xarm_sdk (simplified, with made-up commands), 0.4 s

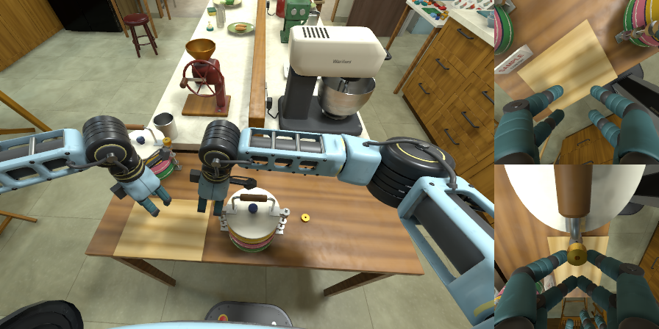R 376 115 190, -1 21 -98, -100 -1 0, 19, tips 19 -17 130, 19 18 131, -19 6 126, -19 -5 126. L 360 258 199, 0 0 -100, -55 -83 0, 33, tips 19 25 131, 19 -25 131, -19 -25 131, -19 24 131. Base. Head 4 53. Camera 128 7 682, 60 4 -80, 6 -100 0
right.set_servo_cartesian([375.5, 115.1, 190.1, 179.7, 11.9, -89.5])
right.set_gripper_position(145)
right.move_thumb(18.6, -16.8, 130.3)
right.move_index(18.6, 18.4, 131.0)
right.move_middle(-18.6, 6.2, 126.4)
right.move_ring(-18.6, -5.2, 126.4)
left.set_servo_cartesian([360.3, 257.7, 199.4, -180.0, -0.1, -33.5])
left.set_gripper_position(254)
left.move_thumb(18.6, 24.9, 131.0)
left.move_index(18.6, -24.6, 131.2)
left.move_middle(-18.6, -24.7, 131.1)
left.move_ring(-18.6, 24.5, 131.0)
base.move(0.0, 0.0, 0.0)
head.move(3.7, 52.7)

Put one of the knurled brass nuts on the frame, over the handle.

right.set_servo_cartesian([376.1, 113.1, 188.6, 179.8, 11.9, -89.5])
right.set_gripper_position(29)
right.move_thumb(18.6, -4.0, 125.4)
right.move_index(18.6, -4.7, 120.9)
right.move_middle(-18.6, -1.7, 122.7)
right.move_ring(-18.6, 2.8, 122.4)
left.set_servo_cartesian([360.3, 257.6, 199.5, -179.9, -0.1, -33.5])
left.set_gripper_position(257)
left.move_thumb(18.6, 25.1, 131.1)
left.move_index(18.6, -25.0, 131.2)
left.move_middle(-18.6, -25.5, 130.9)
left.move_ring(-18.6, 24.9, 131.1)
head.move(3.6, 52.6)
